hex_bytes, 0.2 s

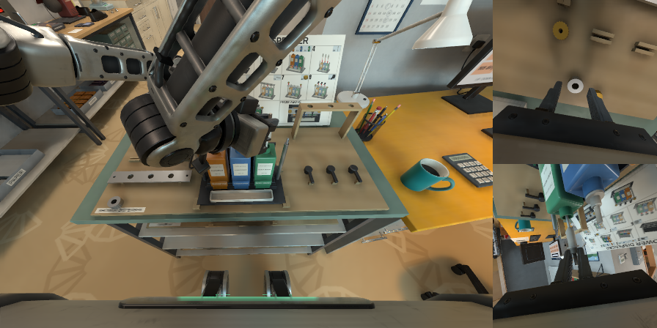R 44 206 268, 63 43 65, -72 1 69, 11. L -185 384 444, 0 100 0, -100 0 -2, 48. Base. Head 0 52. Camera 434, 0 79 61, 100 0 0

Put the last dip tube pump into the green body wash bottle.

8F77FB874800800800FFF8008008008008008008F4800800800800800
